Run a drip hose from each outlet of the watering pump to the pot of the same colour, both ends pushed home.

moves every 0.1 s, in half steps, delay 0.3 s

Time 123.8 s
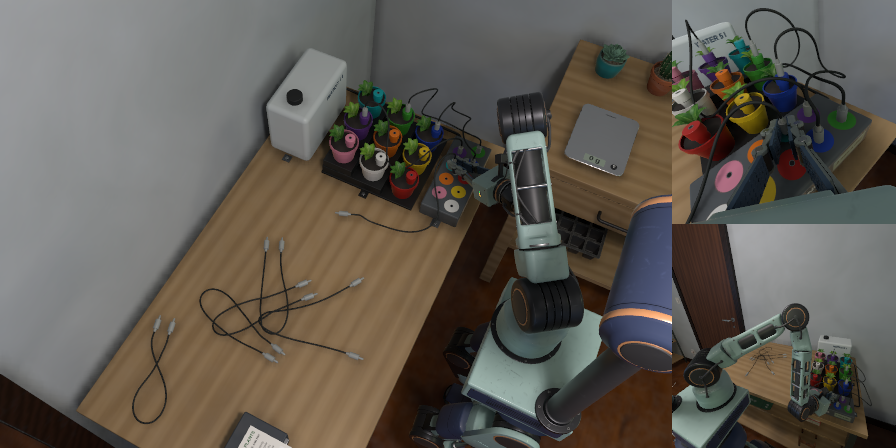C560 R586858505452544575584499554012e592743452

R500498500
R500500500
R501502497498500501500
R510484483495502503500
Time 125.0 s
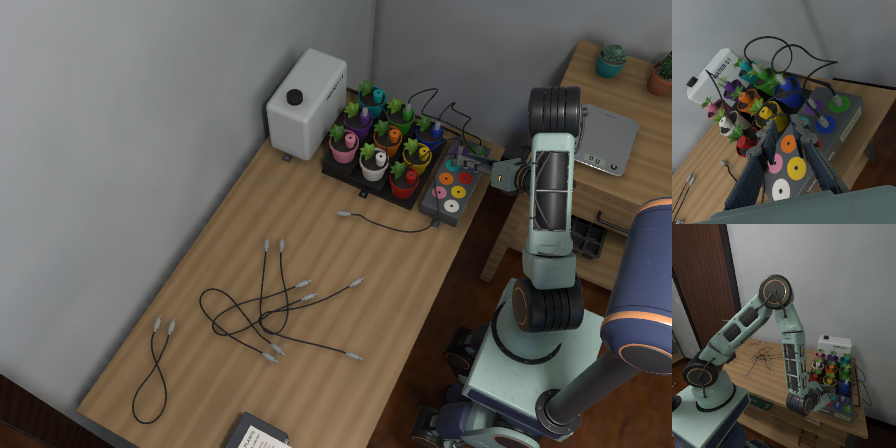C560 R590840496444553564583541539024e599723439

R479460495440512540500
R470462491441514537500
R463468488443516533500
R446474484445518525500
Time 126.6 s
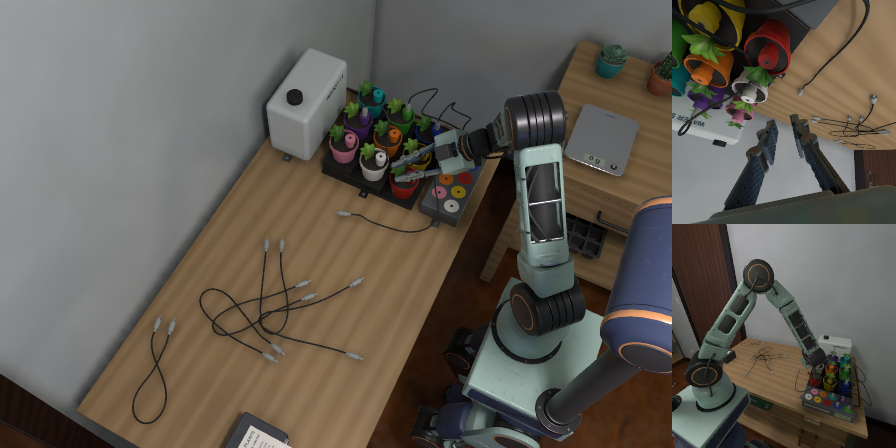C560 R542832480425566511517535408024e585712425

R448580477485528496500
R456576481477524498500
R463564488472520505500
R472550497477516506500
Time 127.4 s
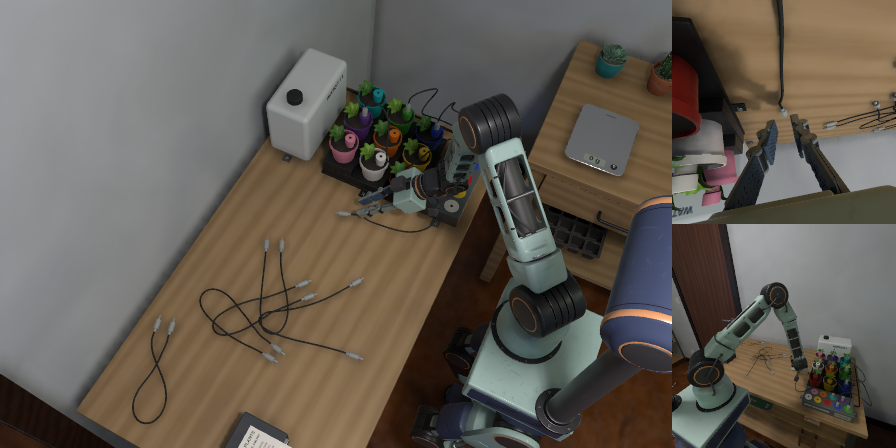C560 R521860472429569513483502401024e570727435

hold
R500500500
R498500501
R488508503
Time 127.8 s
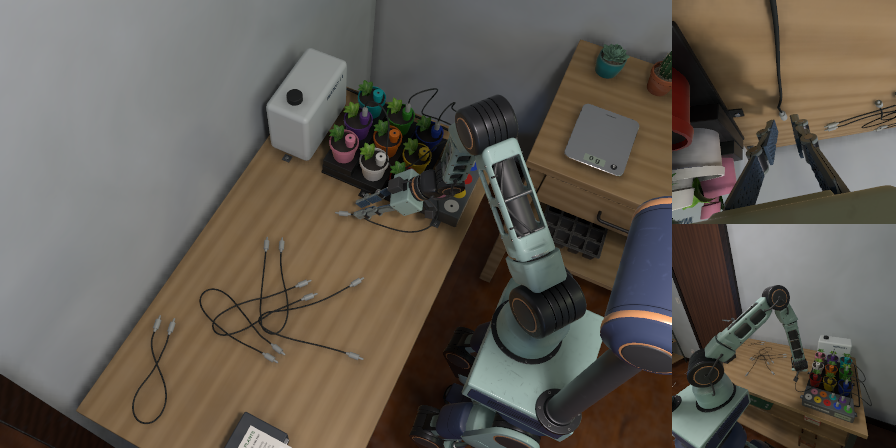C560 R520862473429570513482500402024e569729437

R477518506
R472522509499500503500
R472522509
R477522506
R478518503
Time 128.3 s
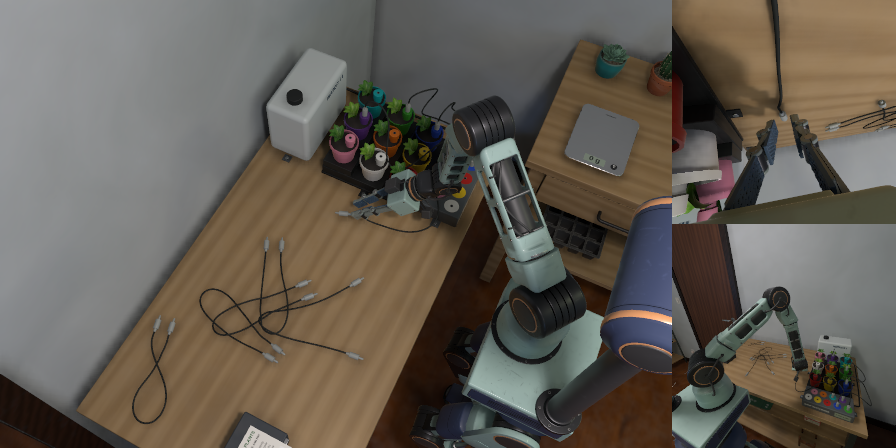C560 R518864473429570513482500402024e568731437

R484516501
R488512503
R494506502
hold
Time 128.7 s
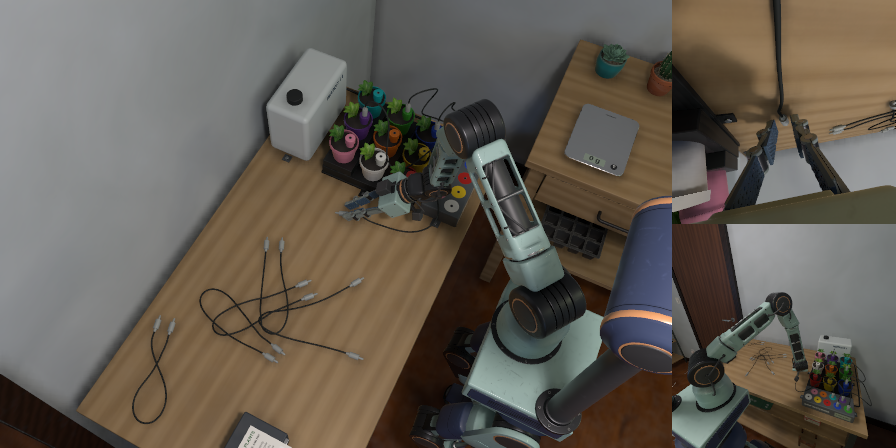C560 R513868475428569512482499402024e565736439

hold
R500500500500500500476
hold
hold
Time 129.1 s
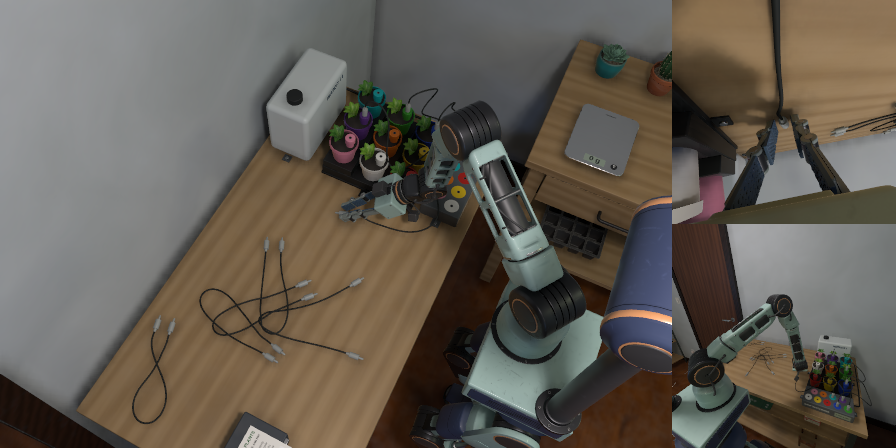C560 R511870475428569512482500402024e564738440

hold
hold
hold
hold
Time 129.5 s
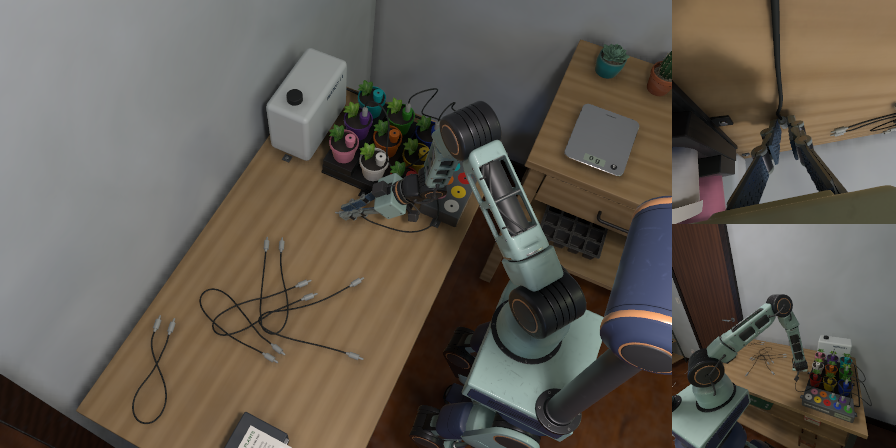C560 R511870475428569512482500402013e564738440

hold
R503472501505498497500
R508440502512494492500
R519406504516488484500
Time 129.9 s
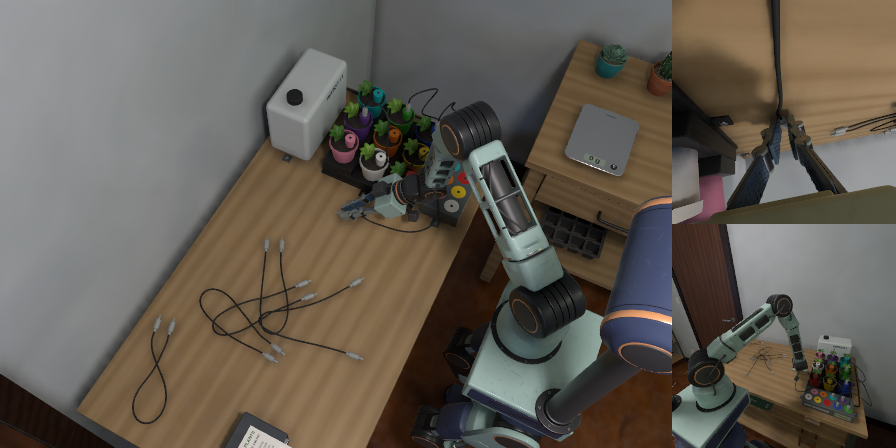C560 R511870475428569512482500402012e564738440

R532386505519484478500
R541376507514482474500e532398404
R542376508508480473500e530416405
R542380513503478472500e522436415
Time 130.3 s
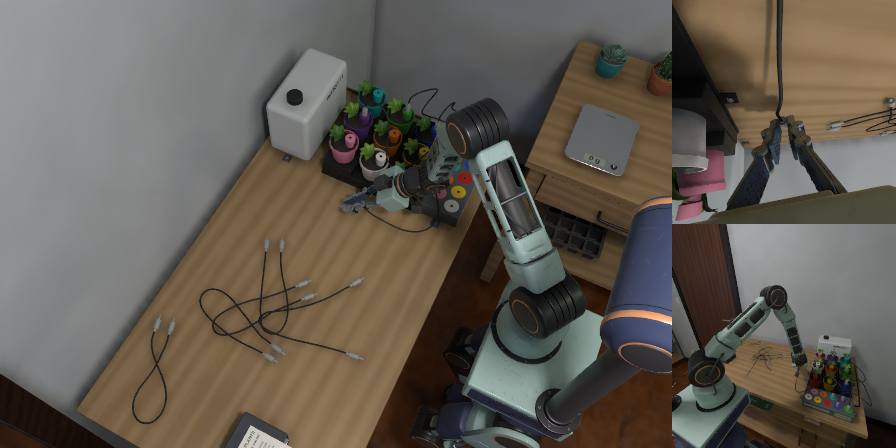C560 R513858475432572515487508401012e566727432

R543380514499476469500
R547382512498474468500
R549382513498472468500
R551378514502470470500
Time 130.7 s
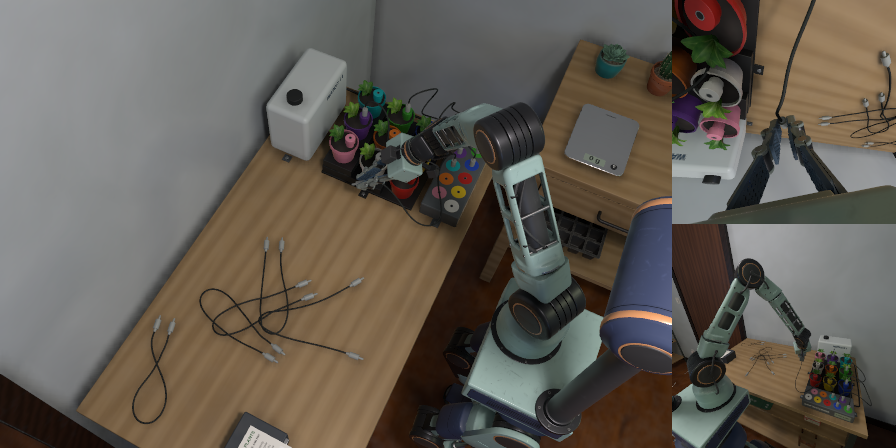C560 R522832477445583511504516401012e572708412

R549380513504468473500
R548384521509464474500
R547392534514460474500
R542414556519458475500
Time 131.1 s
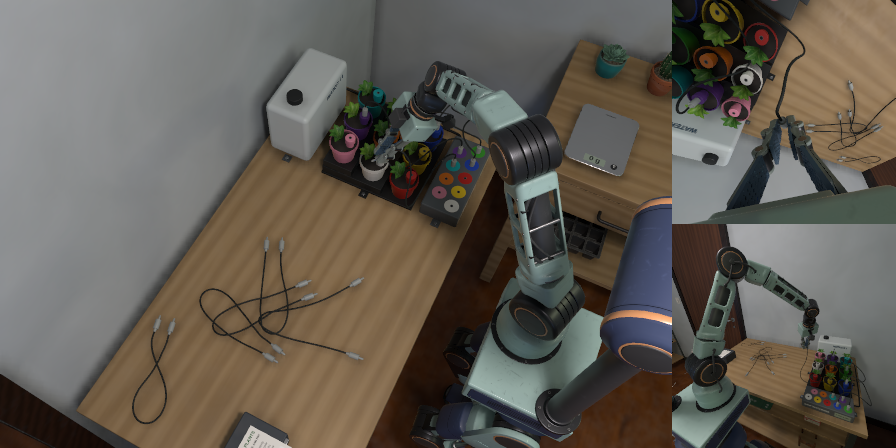C560 R532806479463593502527513405012e575701401

R537440576526456478500
R527476598530458480500
R515506613534460479500
R506534616535466481500
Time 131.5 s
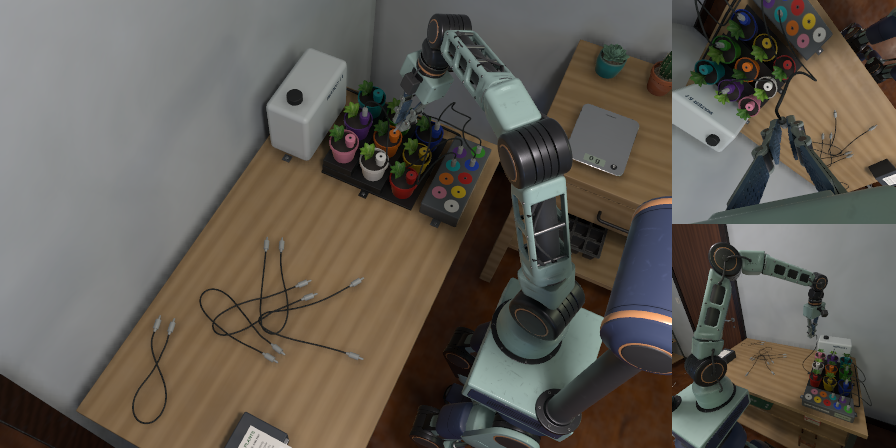C560 R542783486480598504555515418012e577700400

R496552613537470480500
R488568607540472478500
R474580594541472475500
R461596572537476473500
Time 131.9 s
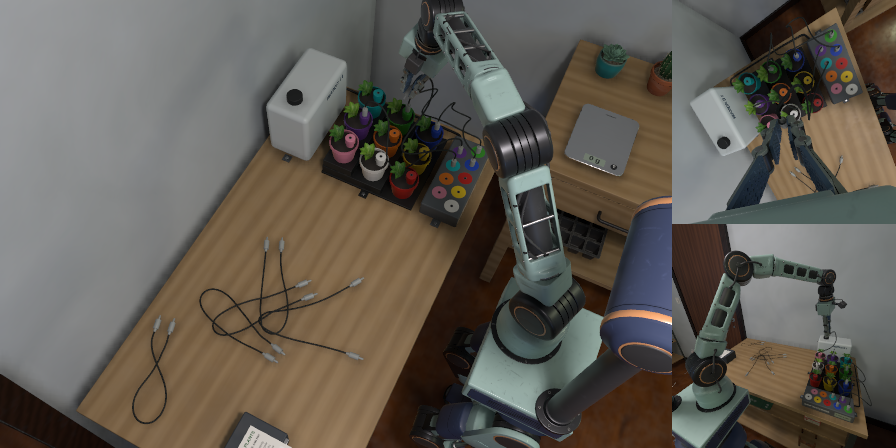C560 R546783509491597522579520442012e572705408

R451612552534480472500
R445616537529484476500
R445614532523486477500
R461594546515490480500
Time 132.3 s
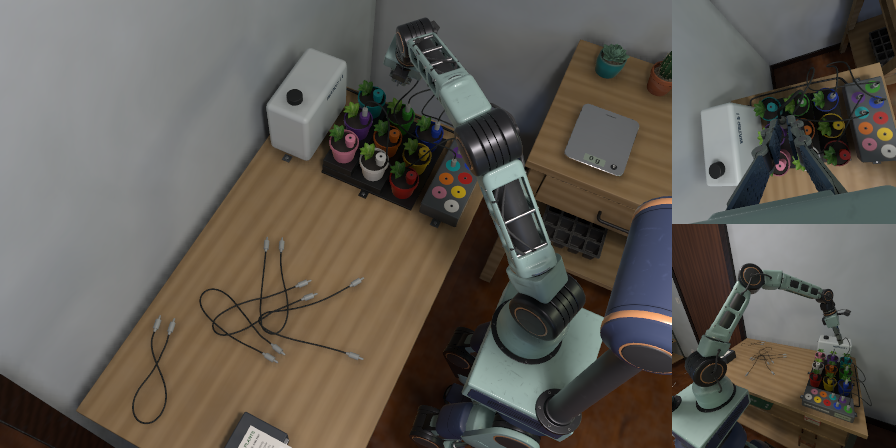C560 R543797527500590544591518462012e562714415

R481564561509492484500
R498536562503494491500
R506516549502496496500
R505504526503498498500
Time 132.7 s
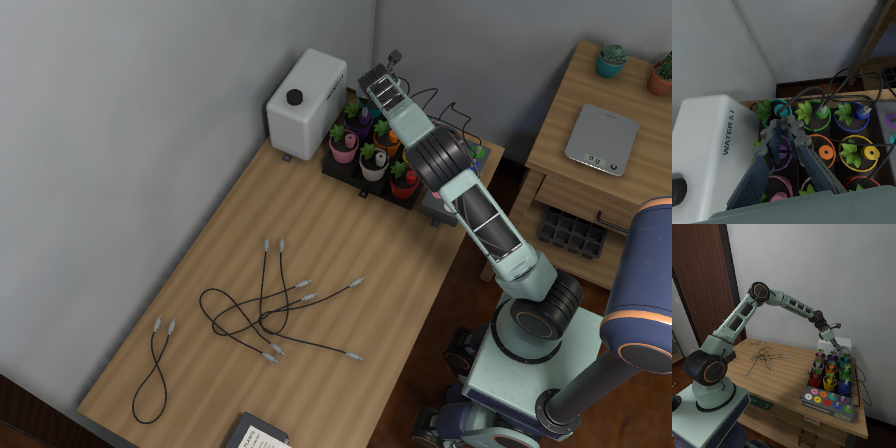C560 R531822538511579561597505476012e544731418

hold
R500500500
hold
hold
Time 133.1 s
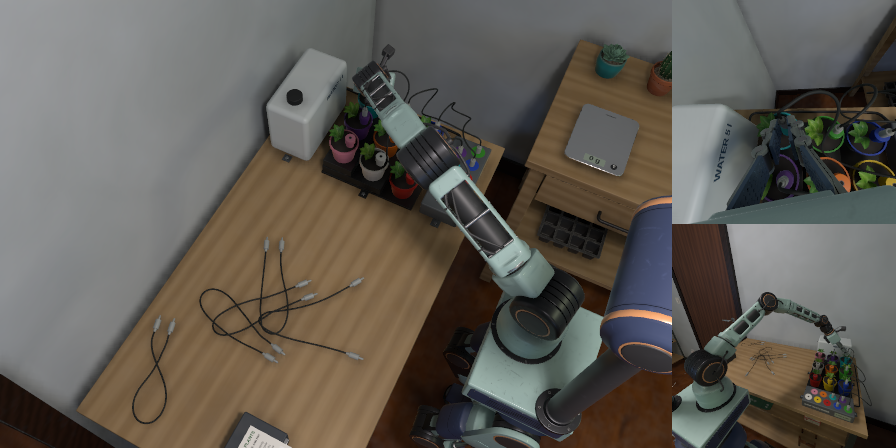C560 R532827548514577563598500479012e543740425

R500504500
R500508500503500498500
R500512500
R500512500
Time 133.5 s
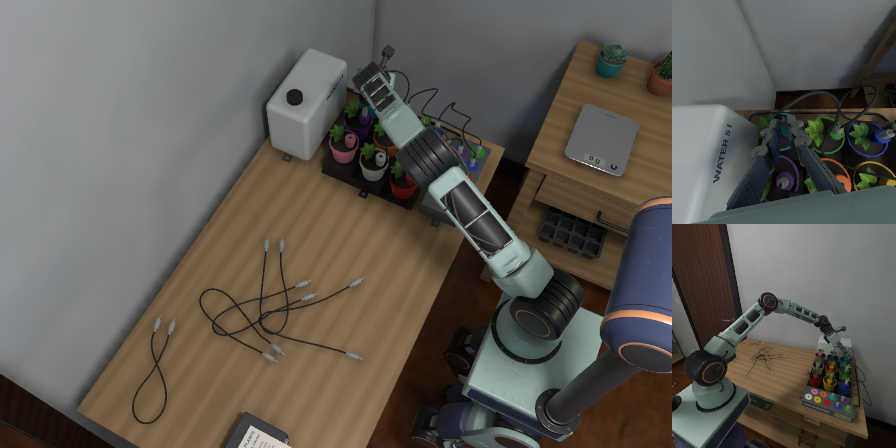C560 R532827548514576563598500479012e543740425

R500512500
R499514498
R499522498497500499500
R501534497493500500500
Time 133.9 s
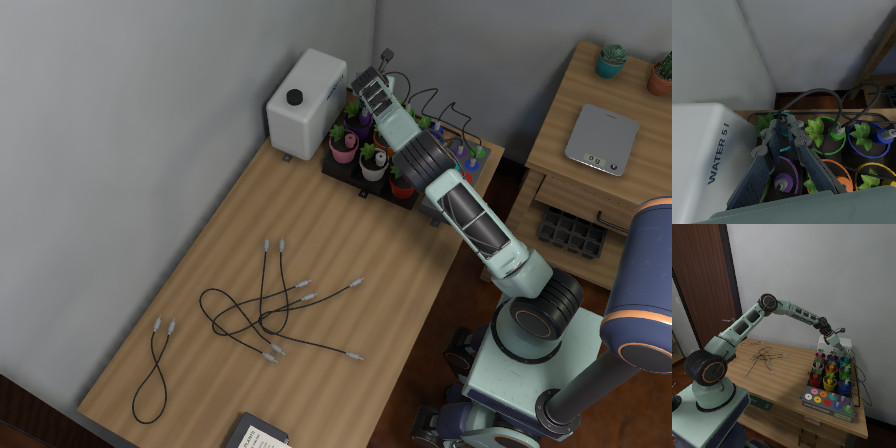C560 R532829548515575564598499479012e542742425

R502548496490500499500
R503560493490502499500
R503564493487502499500
R502560492
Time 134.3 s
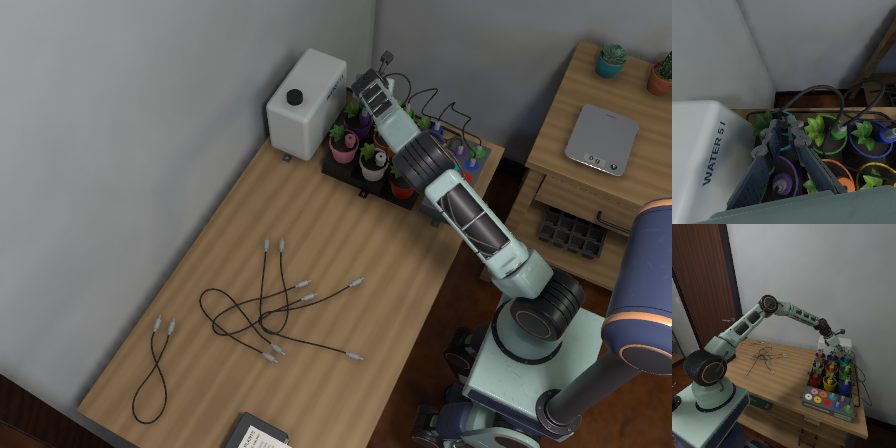C560 R532832548514576564598499479012e542744426

R503562493
R503558493
R501528494494500499500
R499498498500500500500
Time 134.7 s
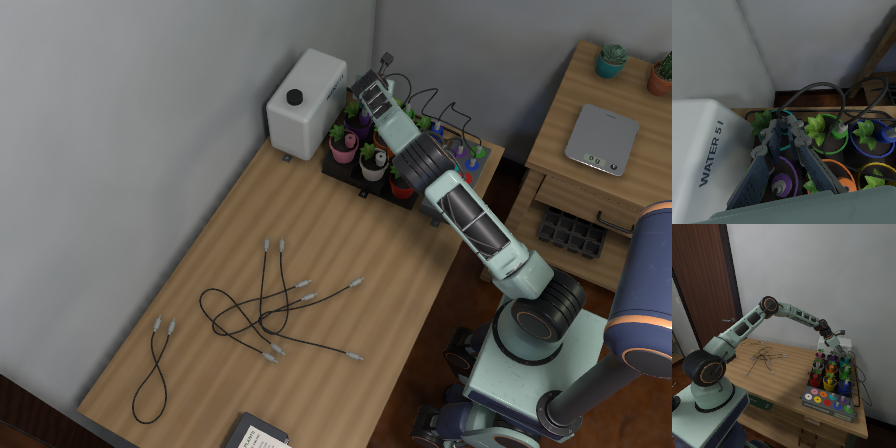C560 R532833549515576564598499478013e541745427

R497490499503500501500
hold
R497488499
hold
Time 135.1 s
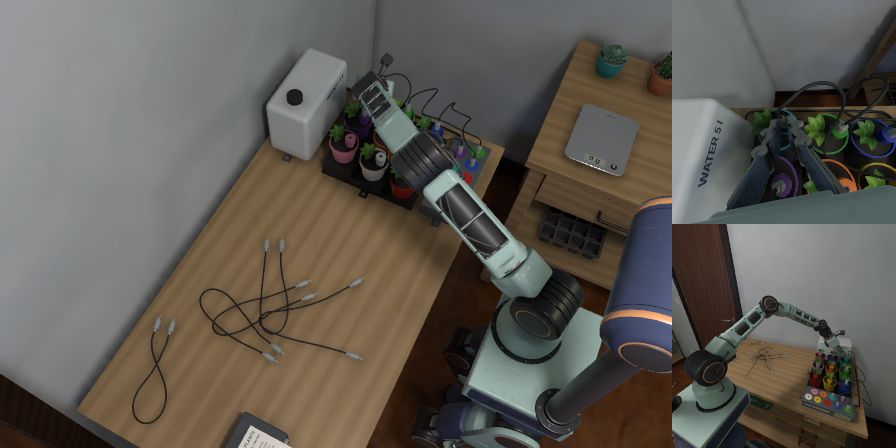C560 R532833549515576564598499479012e541744426

hold
R499494498503498501512
R500498500
R500500500
R501506494
R498484482496500498500
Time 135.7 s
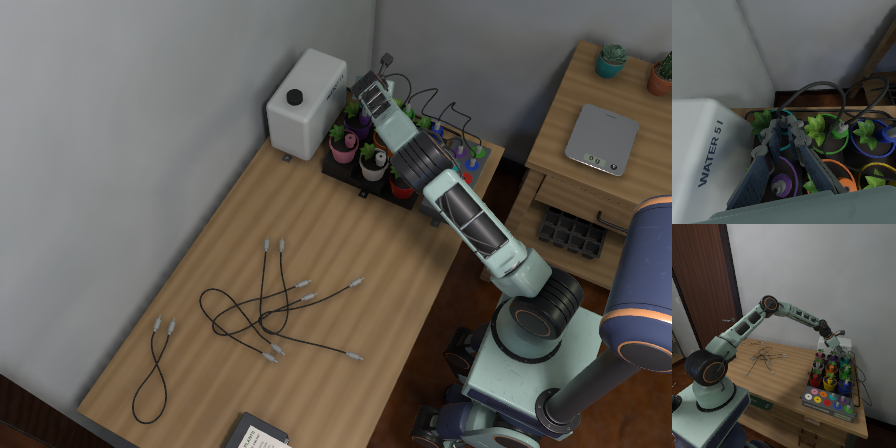C560 R532833549514576564598499479013e541744426

R495454465494498494500
R489428440489494488500
R485412416484492484500
R481408404482490483500
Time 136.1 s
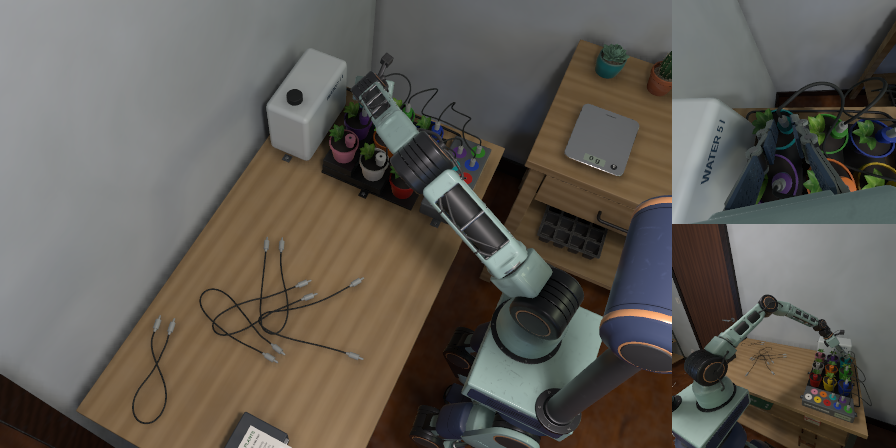C560 R532831547514575564598499479024e541742424

R484414400481488482500
R483418396478486478500
R484424393478484478500
R483434389477484480500
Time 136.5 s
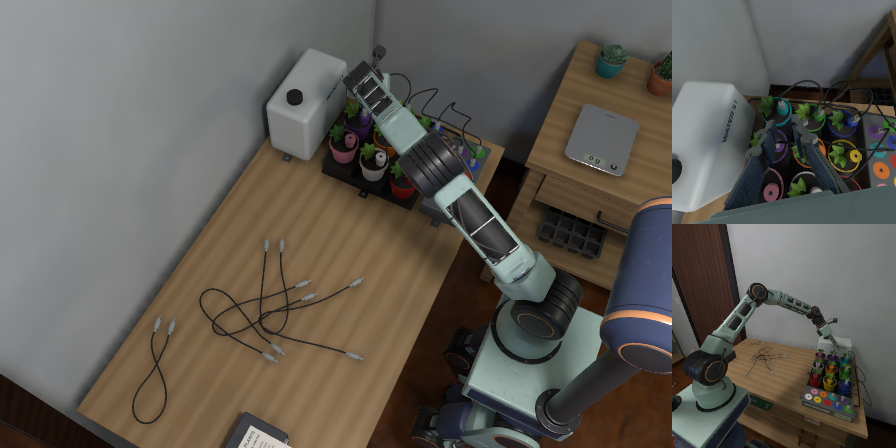C560 R528814531517580558598488486024e543728413

R481444382475484481500
R480456376475484481500
R477466373475484481500
R479478372475484481500
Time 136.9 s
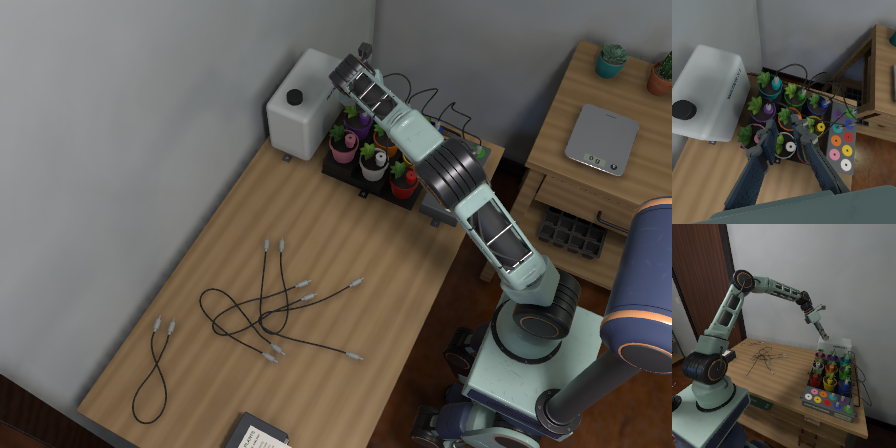C560 R524797508523585548596473501024e548716400

R478488370474484483500
R476496367474484483500
R479500367474484483500
R477504369474482486500
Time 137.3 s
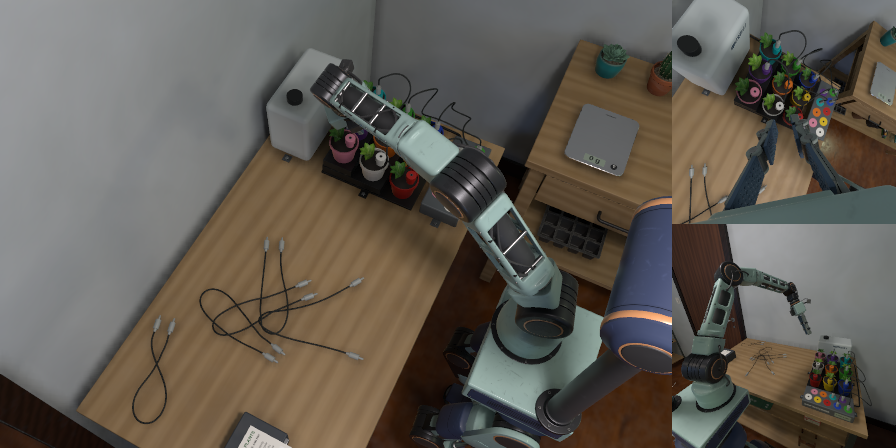C560 R519789482529589536591463519024e553709389

R479506367472482487500
R478514370472484487500
R476528371471482486500
R479546375469480487500
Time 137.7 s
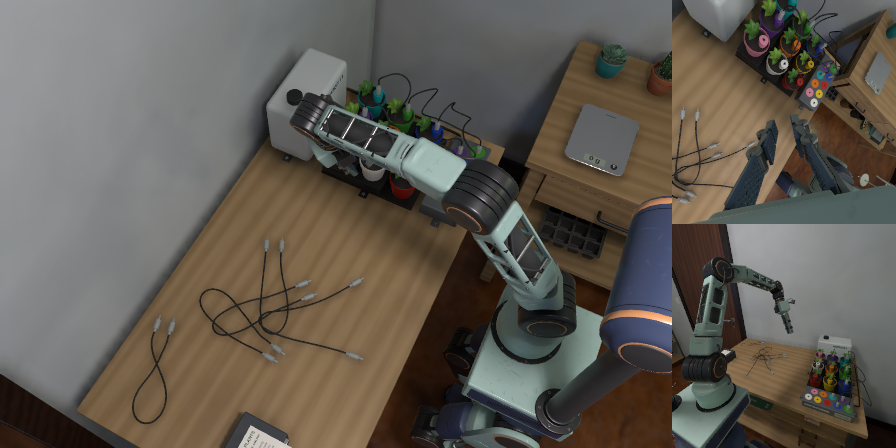C560 R514789453534591524583459538024e556705382

R481562382469480487500
R482578394469482490500
R481590404470482491500
R484602415471482493500
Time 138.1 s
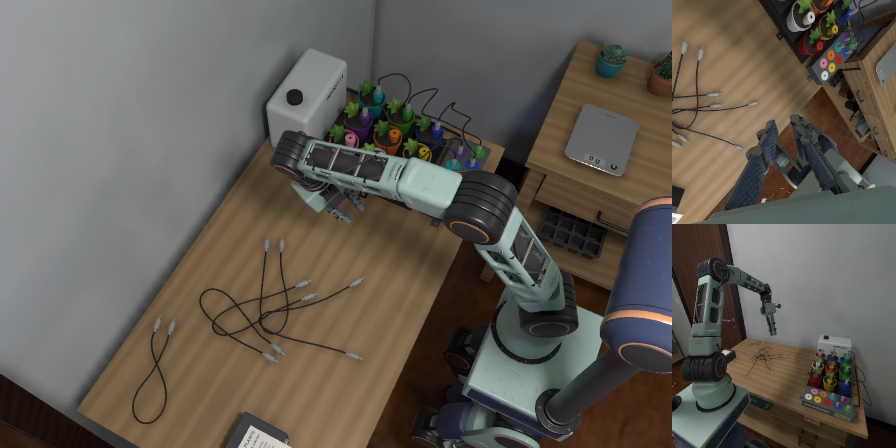C560 R509794426540591511572461557024e555705377

R486608422472484495500
R488612428472484495500e443550502
R488614428471484496500e441558501
R489614430472484497500
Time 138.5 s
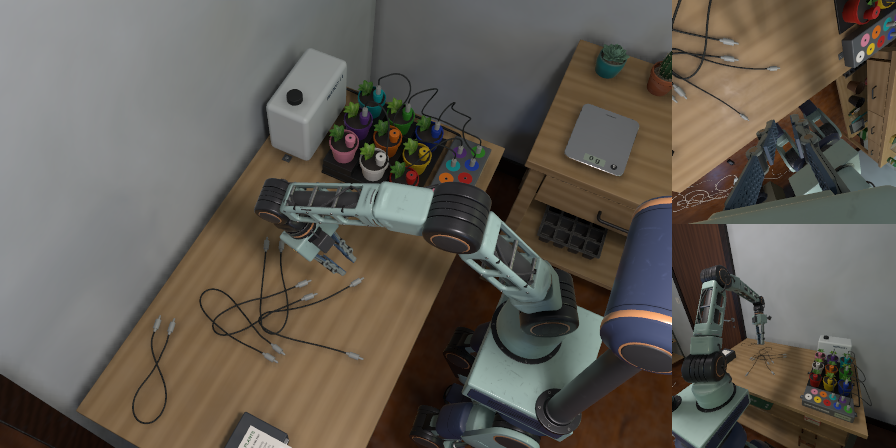C560 R505813405546589498560470574024e546712376

R493610435473484499500
R496600445474486498500
R500584457480490499500
R504564473486494500500
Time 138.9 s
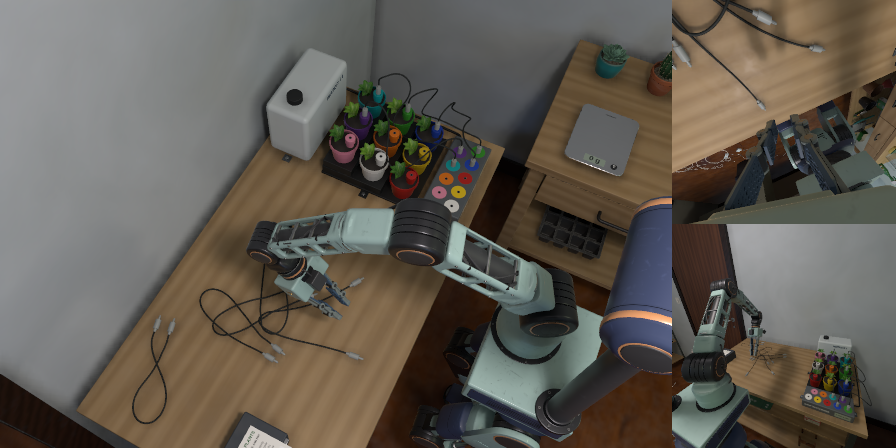C560 R502837390550585486550485585024e533724377

R508544487491496501500
R506522494494498502500
R503506498
hold
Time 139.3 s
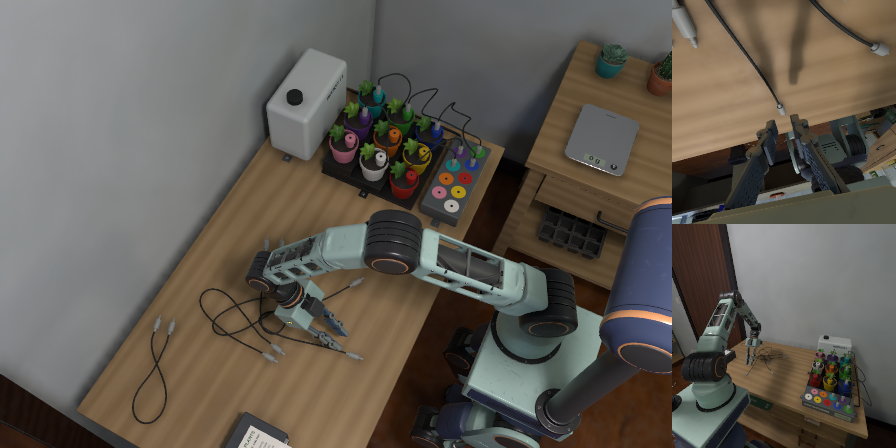C560 R502856380554581477542497591024e524737379

hold
R500508500497498492500
R500516500493496483500
R503524498492496477500
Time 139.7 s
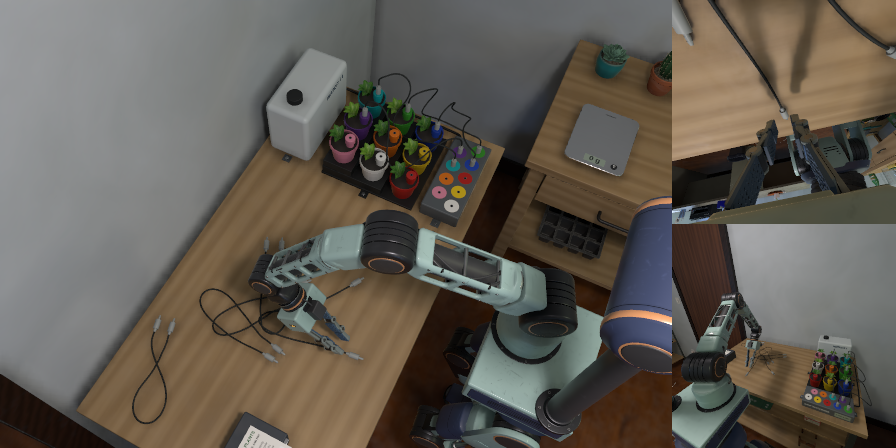C560 R503859379553581476541500591024e523738380

R507526496493496478500
R513530494491494480500
R517530493492494481500
R519528492495498489500
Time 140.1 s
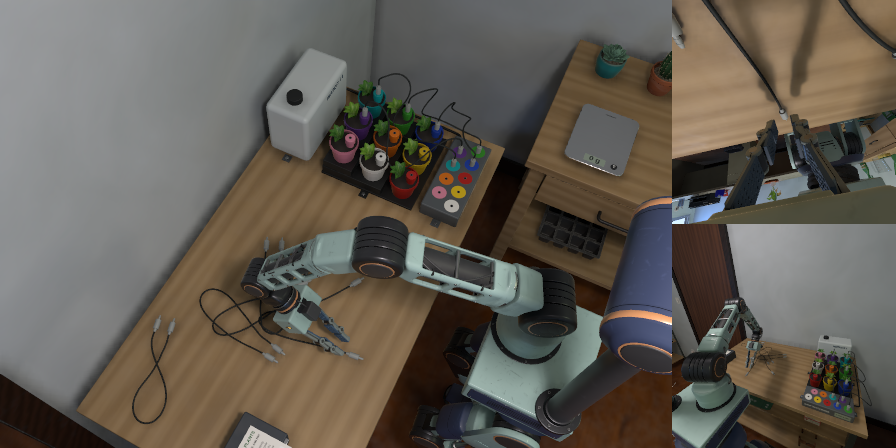C560 R503862379562574474539500592024e519747382

R519520492498500497500
R517514493
R512510497
R506506498
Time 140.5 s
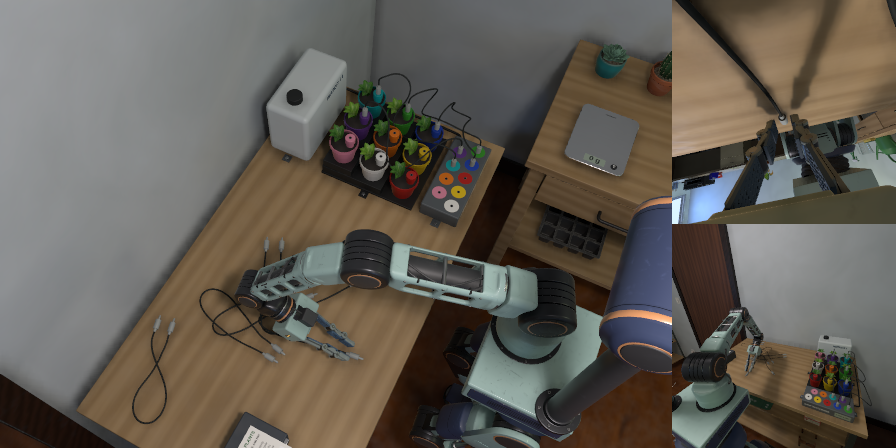C560 R506868378572564472536500593024e515760383

hold
hold
R502502499502500499490
R502502499502500499490
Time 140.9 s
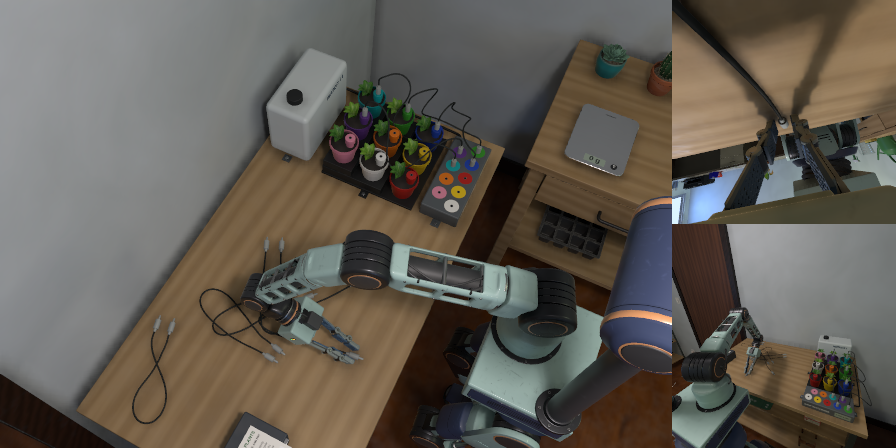C560 R509870377572564472536500593024e515760382

R503502501500500500476
R501502502
hold
hold
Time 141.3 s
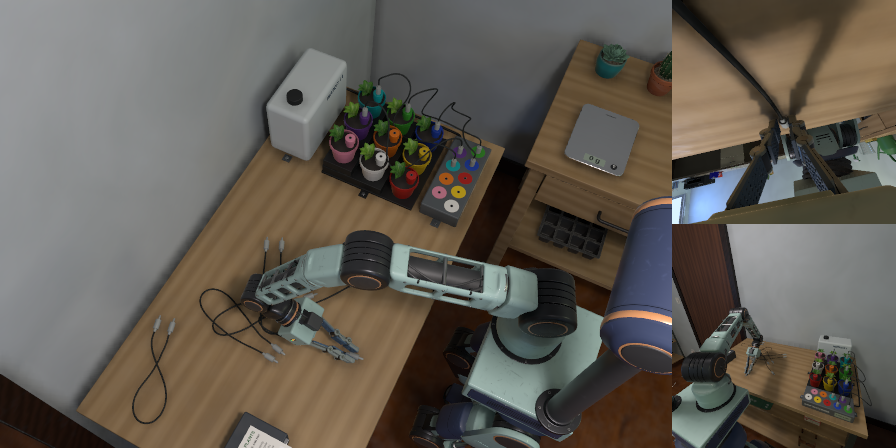C560 R509870376572564472536500593013e515760382

hold
hold
R495472503502500506500
R486438507503500512500
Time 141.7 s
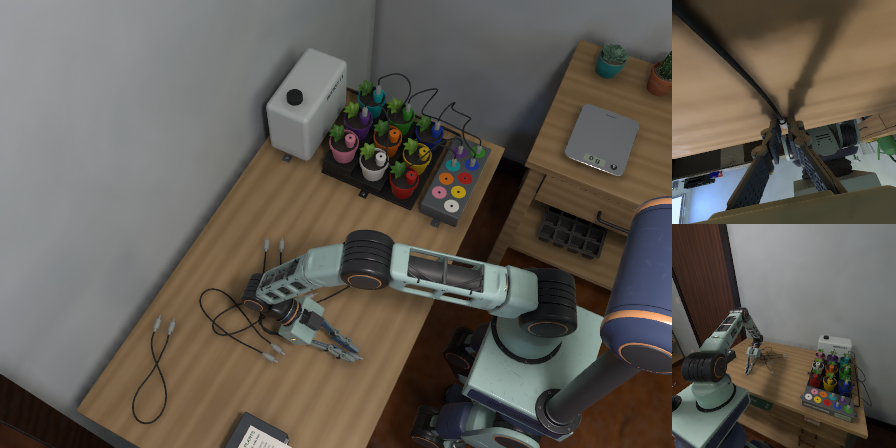C560 R509870377572564472536500593012e515760383

R467404515506498523500
R448388523508498530500
R437380528509498535500
R434380530510496537500
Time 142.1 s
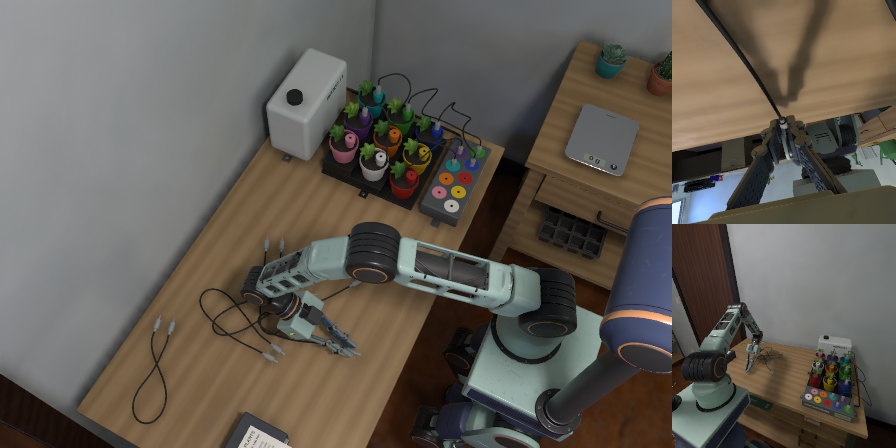C560 R507861378567569473536501593012e517752382

R432384531510496537500
R432384529510496537500
R437382528511496538500
R441380527511496538500
